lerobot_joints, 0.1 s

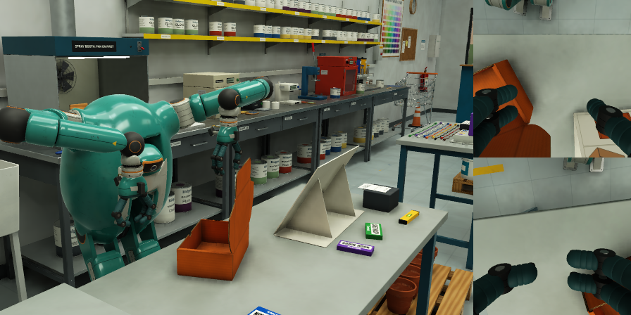R joints 99 72 -87 127 93 -77 -20, 371 -194 937, 1 -2 -100, -10 99 -2, 26, tips 0 -22 130, 12 21 131, -12 21 131. L joints 107 78 -77 129 109 -86 -10, 346 198 1034, -2 1 -100, -12 99 1, 69, tips 0 44 146, 12 -42 147, -12 -43 146. Torso joints 468. Base. Camera 1496 -884 1438, -70 68 -23, 70 72 1
{"right_j1.pos": 98.9, "right_j2.pos": 71.9, "right_j3.pos": -86.6, "right_j4.pos": 126.8, "right_j5.pos": 93.3, "right_j6.pos": -76.6, "right_j7.pos": -20.4, "right_grip.pos": 20, "right_thumb_x.pos": 0.0, "right_thumb_y.pos": -21.9, "right_thumb_z.pos": 129.5, "right_index_x.pos": 11.5, "right_index_y.pos": 20.9, "right_index_z.pos": 130.7, "right_middle_x.pos": -11.5, "right_middle_y.pos": 21.2, "right_middle_z.pos": 130.8, "left_j1.pos": 106.6, "left_j2.pos": 78.0, "left_j3.pos": -77.1, "left_j4.pos": 128.8, "left_j5.pos": 108.9, "left_j6.pos": -86.4, "left_j7.pos": -9.7, "left_grip.pos": 55, "left_thumb_x.pos": 0.0, "left_thumb_y.pos": 44.0, "left_thumb_z.pos": 145.7, "left_index_x.pos": 11.5, "left_index_y.pos": -42.4, "left_index_z.pos": 146.5, "left_middle_x.pos": -11.5, "left_middle_y.pos": -42.7, "left_middle_z.pos": 146.5, "t1.pos": 468.5, "forward.pos": 0.0, "left.pos": 0.0, "turn_left.pos": 0.0}

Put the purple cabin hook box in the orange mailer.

{"right_j1.pos": 98.9, "right_j2.pos": 71.8, "right_j3.pos": -86.6, "right_j4.pos": 126.7, "right_j5.pos": 93.4, "right_j6.pos": -76.7, "right_j7.pos": -20.4, "right_grip.pos": 21, "right_thumb_x.pos": 0.0, "right_thumb_y.pos": -21.6, "right_thumb_z.pos": 128.6, "right_index_x.pos": 11.5, "right_index_y.pos": 20.9, "right_index_z.pos": 130.8, "right_middle_x.pos": -11.5, "right_middle_y.pos": 21.4, "right_middle_z.pos": 130.8, "left_j1.pos": 106.5, "left_j2.pos": 78.1, "left_j3.pos": -77.1, "left_j4.pos": 128.7, "left_j5.pos": 108.8, "left_j6.pos": -86.3, "left_j7.pos": -9.8, "left_grip.pos": 56, "left_thumb_x.pos": 0.0, "left_thumb_y.pos": 44.6, "left_thumb_z.pos": 145.7, "left_index_x.pos": 11.5, "left_index_y.pos": -42.8, "left_index_z.pos": 146.5, "left_middle_x.pos": -11.5, "left_middle_y.pos": -43.0, "left_middle_z.pos": 146.5, "t1.pos": 468.5, "forward.pos": -0.3, "left.pos": 34.2, "turn_left.pos": -4.4}
